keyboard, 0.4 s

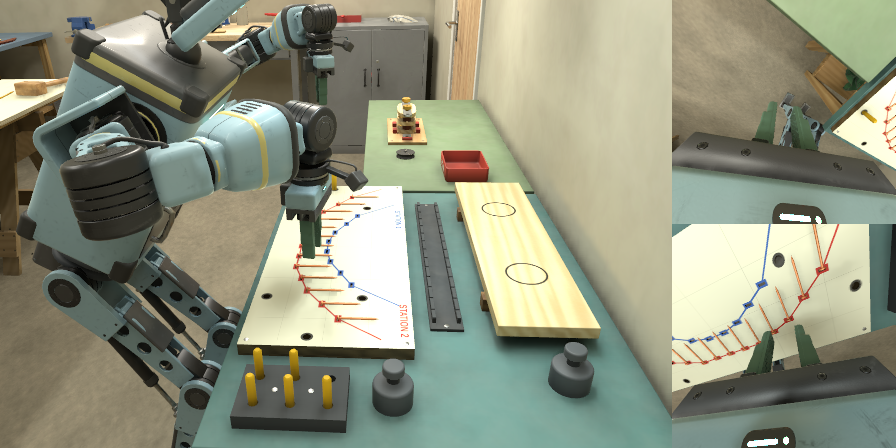R -52 456 825, 0 100 1, -23 1 -97, 30. L -48 383 1516, -1 100 0, 27 0 -96, 21. Base. Camera 1406, -1 45 89, 100 2 0

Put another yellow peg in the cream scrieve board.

R> a7 s94 e8
